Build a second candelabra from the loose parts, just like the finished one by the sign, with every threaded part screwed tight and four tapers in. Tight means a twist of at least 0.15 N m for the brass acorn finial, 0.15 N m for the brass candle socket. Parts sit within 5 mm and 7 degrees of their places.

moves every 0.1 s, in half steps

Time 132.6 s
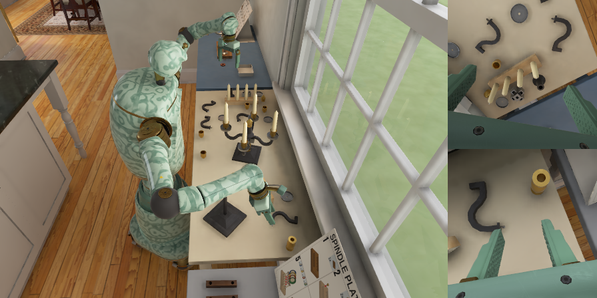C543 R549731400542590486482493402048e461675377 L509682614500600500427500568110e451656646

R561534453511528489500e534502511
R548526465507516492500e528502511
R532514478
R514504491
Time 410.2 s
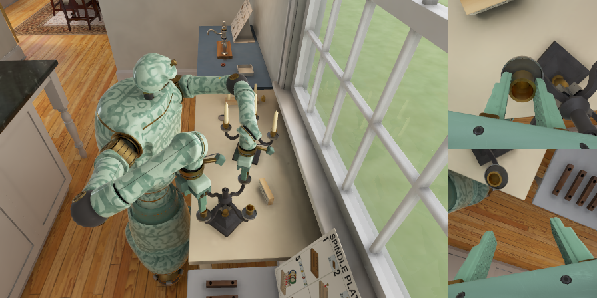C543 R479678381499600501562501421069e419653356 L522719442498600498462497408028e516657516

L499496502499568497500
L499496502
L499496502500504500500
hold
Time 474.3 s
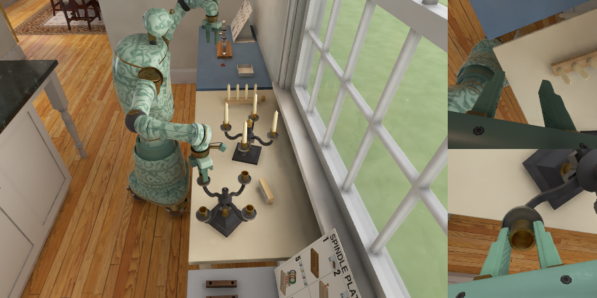C543 R481718441503600498533497406029e417675476 L485679673500600501586500448044e442638730

R497498501503610497500
R497498501503608497500
R499496502503608497500
R499496502503610497500e503508497
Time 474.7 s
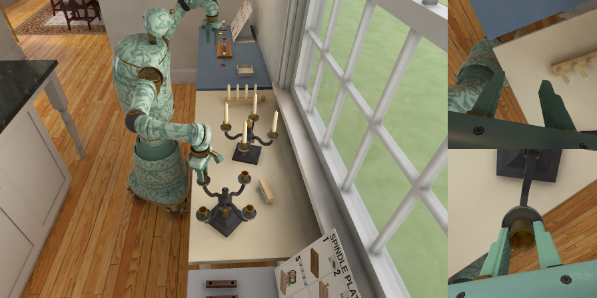C543 R481718441503600498455499411029e417675476 L485679673500600501586500448044e442638730

R499496502503610497500
R497496501503608497500
R497498501503608497500
R497496501503610497500
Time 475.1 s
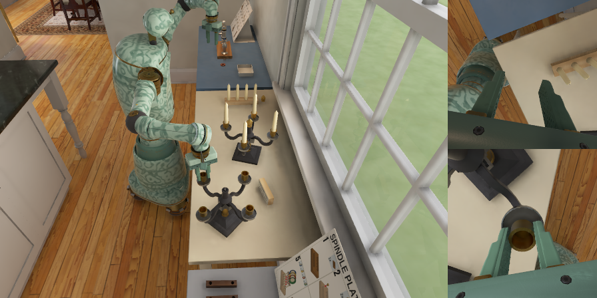C543 R481719441502600498404502471029e417676476 L485678673500600501586500448044e442638730

R499496502503610497500
R499496502503610497500
R497496501504608495500
R497496501502610494500
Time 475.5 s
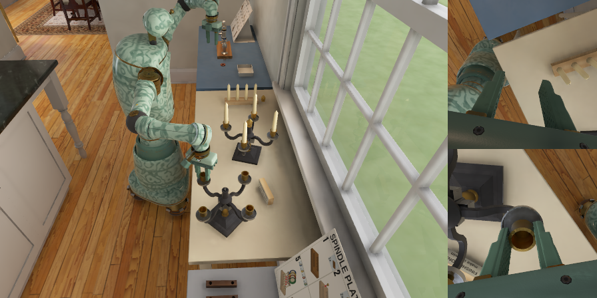C543 R481719441502600498413503549029e417676476 L485679673500600501586500448044e442638730

R497496501503610497500e500508500 Le499500502
R499496502503608497500
R499496502503608497500
R497496501501610496500
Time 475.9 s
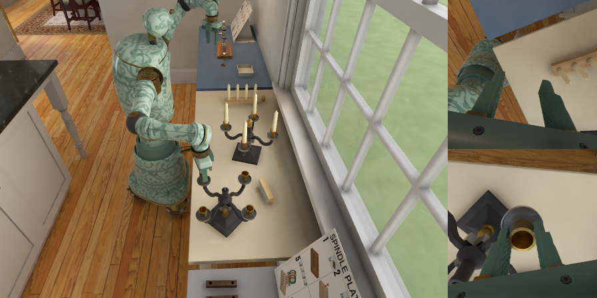C543 R481719441503600498476502597029e417677476 L485679673500600501586500448044e442638730

R498496499503610497500
R498496499503608497500
R499496502503608497500
R499496502501586498500
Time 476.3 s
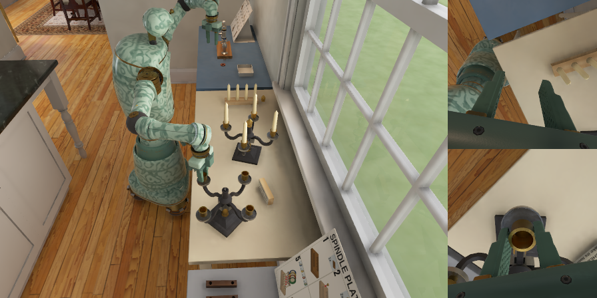C543 R481719441503600498553500585029e417677476 L485679673500600501586500448044e442638730

R497496501501544498500
hold
hold
hold
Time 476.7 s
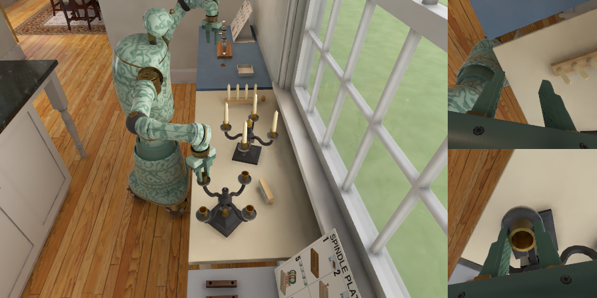C543 R481718441503600498568500573028e417677476 L485679673500600501586500448044e442638730

R499496502500500500510
hold
hold
R498500499
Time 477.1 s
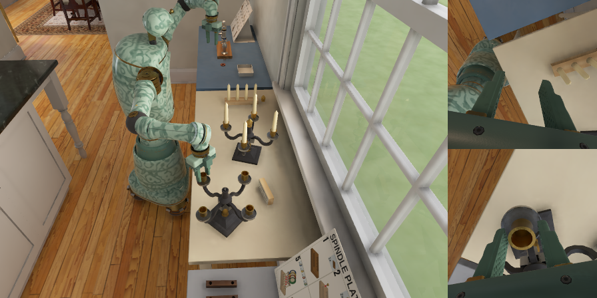C543 R481718441503600498568499573038e417677476 L485679674500600501586500448044e442638730

R498500499499476502500
R498500499497432501500e501506498
R500500500497402503500
R500500500497392503500
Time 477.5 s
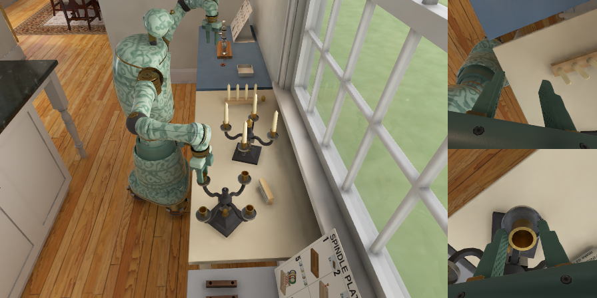C543 R481718441503600498523501597038e417678476 L485679674500600501586500448044e442639730

R500498500497390503500
R498498499497390503500
R499500502497390503500
R499500502497392503500
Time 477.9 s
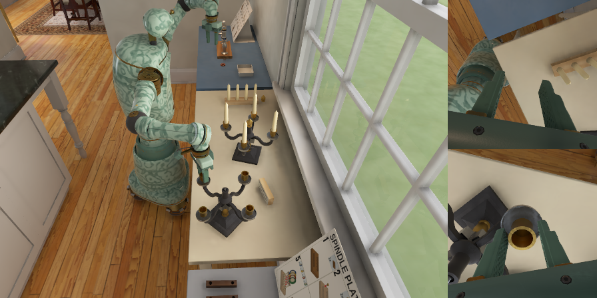C543 R481718441503600498445503584038e417677476 L485679673500600501586500448044e442639730

R500498500497392503500
R498498499497390503500
R500500500497390503500
R500500500497390503500e498502499
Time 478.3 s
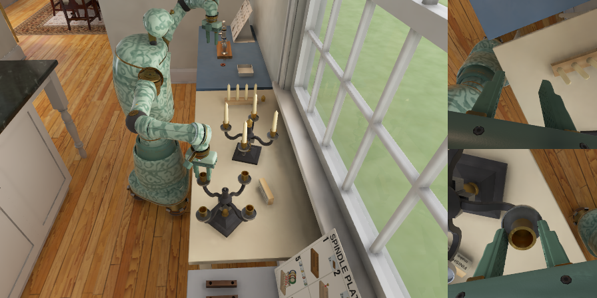C543 R481718441502600498402503518038e417676476 L485679673500600501586500448044e442639730

R500500500497392501500
R499498502497392501500
R497500501497390503500
R498500499497390503500
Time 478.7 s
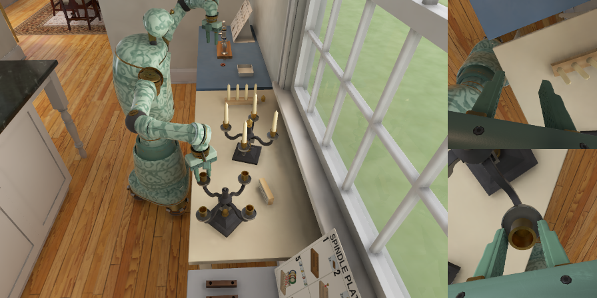C543 R481718441503600498419501441039e417675476 L485679673500600501586500448044e442639730

R500498500497392503500
R500498500497392501500e499502497
R500500500497390501500
R500500500497390503500
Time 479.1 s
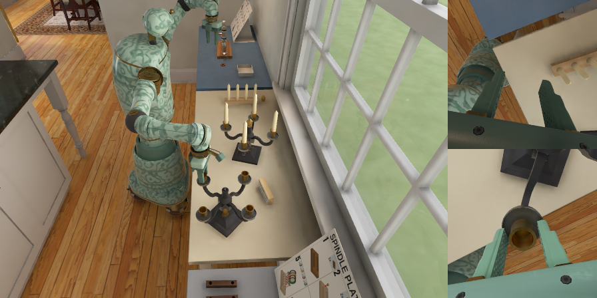C543 R481718441503600498486499401039e417675476 L485678673500600501586500448044e442638730

R497500501497392503500
R499498502497392503500
R498498499497390503500
R500500500497390501500
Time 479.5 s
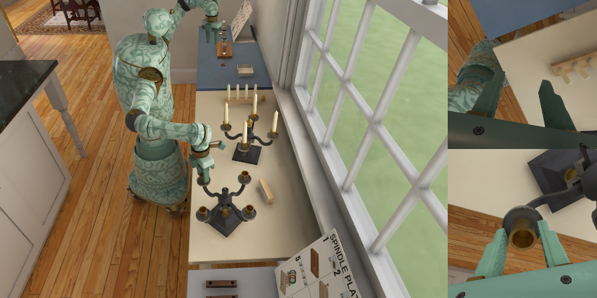C543 R481718441502600498562497422039e417674476 L485679674500600501586500448044e442638730

R500500500497392501500e496506499
R497500501497392503500
R499498502497390503500
R498500499497390503500
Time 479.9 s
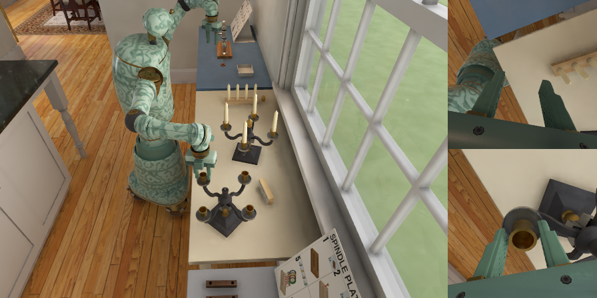C543 R481718441503600498600497491039e417675476 L485679673500600501586500448044e442638730

R500498500497416501500
R500498500499458502500
hold
R500500500500500500500
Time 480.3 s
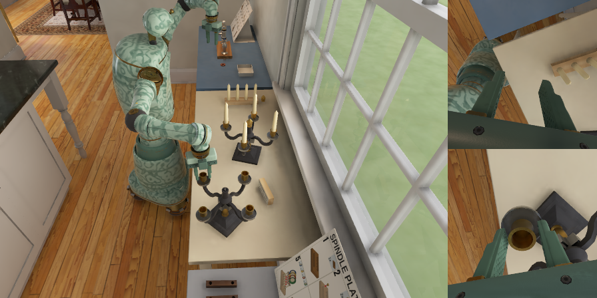C543 R481718441502600498598498520038e417674476 L485679673500600501586500448044e442638730

R497500501500502500462
R497500501
hold
hold
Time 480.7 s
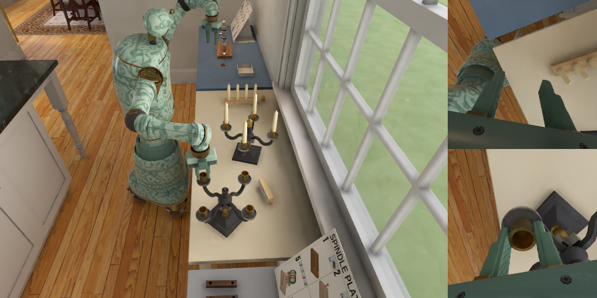C543 R481718441503600498598498519029e417674476 L485679673500600501586500448044e442638730

R500500500501524498500
R500498500503566499500
R500498500503598497500
R500498500503608497500
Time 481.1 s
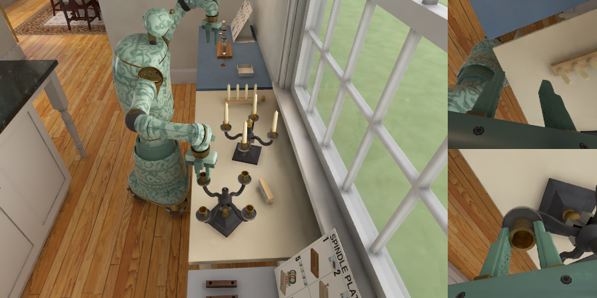C543 R481718441502600498595497468029e417674476 L485679673500600501586500448044e442638730

R498498499503610497500
R498498499503610497500
R498498499501608496500e499506497
R499498502501610496500
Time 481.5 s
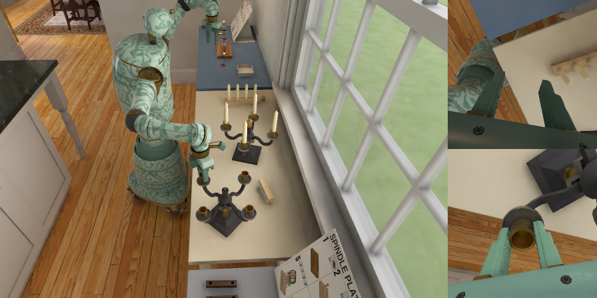C543 R481718441503600498542497409029e417675476 L485679673500600501586500448044e442638730

R499498502503608497500
R498498499503608497500
R498498499503610497500
R497498501503610497500
